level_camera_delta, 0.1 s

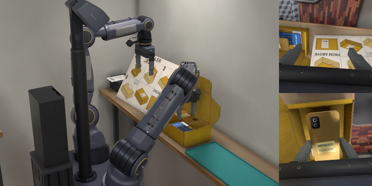R 210 829 1753, 0 100 -1, -87 -1 -49, 65. L 22 662 1924, 0 100 0, -50 0 87, 110. Base. Camera 939, 0 38 93, 100 1 0

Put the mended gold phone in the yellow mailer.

R485501526501501500491 L500500500 B500500500
